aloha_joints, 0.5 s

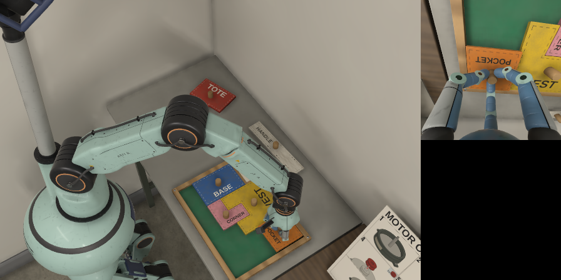R joints 35 44 88 9 42 -111, 445 -319 42, 1 2 -100, 34 94 2, 13, tips 0 -12 145, 13 8 146, -14 8 145. Torso joints 276. Base. Camera 15 -823 1425, 23 53 -81, 89 -46 -4
[0.606, 0.775, 1.537, 0.149, 0.729, -1.941, 0.09, 0.000, -0.012, 0.145, 0.013, 0.008, 0.146, -0.014, 0.008, 0.145, 0.276, 0.000, 0.000, 0.000]

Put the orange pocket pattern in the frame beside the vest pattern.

[0.601, 0.795, 1.520, 0.149, 0.724, -1.937, 0.12, 0.000, 0.010, 0.132, -0.020, -0.007, 0.121, 0.017, -0.008, 0.120, 0.276, 0.000, 0.000, 0.000]
